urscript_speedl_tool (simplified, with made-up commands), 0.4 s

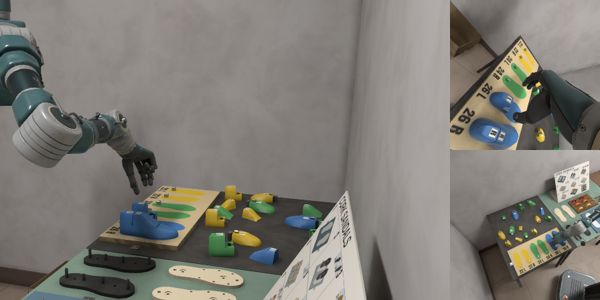R -229 383 1246, 30 95 -5, 21 -1 98, 67, tips 15 6 124, 24 87 125, 7 88 126, -10 40 66, -21 39 60. Base. Camera 511, 1 21 98, 100 -4 0

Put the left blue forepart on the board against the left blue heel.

speedl(in_tool([0.004, -0.005, -0.005, 0.00, 0.00, 0.00]), a=5)
rq_move(78)
set_thumb([0.000, 0.000, 0.000])
set_index([0.000, 0.000, 0.000])
set_middle([0.000, 0.000, 0.000])
set_ring([0.000, 0.000, 0.000])
set_little([0.000, 0.000, 0.000])
set_base([0.035, 0.002, 0.060])
